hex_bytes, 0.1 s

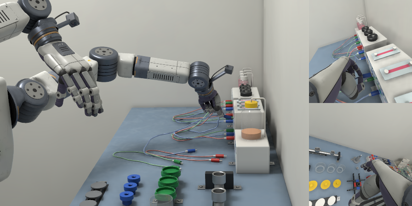R -176 268 1056, 0 100 0, 78 0 -62, 96, tips 15 -12 123, 21 106 124, 4 106 125, -13 107 122, -28 104 102. L 219 526 1783, 36 93 -4, -3 -4 -100, 0, tips 16 -37 106, 19 -53 108, 7 -44 65, -10 -42 58, -22 -41 53. Base. Camera 614, -1 25 97, 100 5 0

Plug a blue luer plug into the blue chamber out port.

8008008008008008000008008008008008008008008008008008008008008008007F47F77F4800800800FFF8008008008008008008008008008007FC7F4800800800800800800
